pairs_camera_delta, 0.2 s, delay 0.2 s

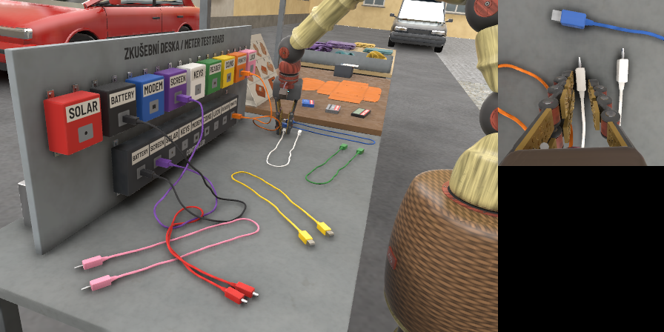R 122 -134 1377, -3 81 58, 97 15 -16, 18. Base. Camera 435, 8 -91 -39

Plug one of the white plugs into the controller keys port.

position x=+0 y=+2 z=+0 rotation rx=+0.0 ry=+0.1 rz=-0.2 grip=-10 | base forward=+0 left=+0 turn_left=+0.0
